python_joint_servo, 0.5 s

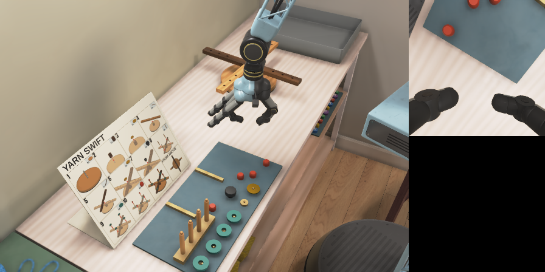R joints -27 37 3 122 -2 21 -14, 527 273 123, -1 2 -100, 71 71 1, 40, tips 0 -35 164, 30 123 158, 0 28 158, -30 123 158. Torso joints 580. Base. Camera -171 1125 1006, 55 -52 -65, -69 -73 -1
arm.servo_j([-0.475, 0.642, 0.052, 2.132, -0.031, 0.364, -0.242])
arm.gripper.move(0.040)
arm.move_thumb(0.000, -0.035, 0.164)
arm.move_index(0.030, 0.123, 0.158)
arm.move_middle(0.000, 0.028, 0.158)
arm.move_ring(-0.030, 0.123, 0.158)
torso.move(0.580)
base.move(0.000, 0.000, 0.000)

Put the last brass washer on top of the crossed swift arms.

arm.servo_j([-0.806, 0.650, -0.056, 2.190, 0.112, 0.297, 0.152])
arm.gripper.move(0.047)
arm.move_thumb(0.000, -0.036, 0.158)
arm.move_index(0.030, 0.125, 0.156)
arm.move_middle(0.000, 0.035, 0.160)
arm.move_ring(-0.030, 0.124, 0.156)
